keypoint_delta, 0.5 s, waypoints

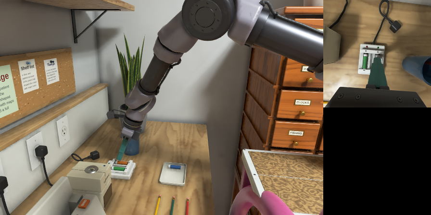R -151 452 763, -34 94 5, 14 0 99, 0. Camera 508, 0 32 95, 100 -1 0

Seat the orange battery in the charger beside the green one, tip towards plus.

R500521500
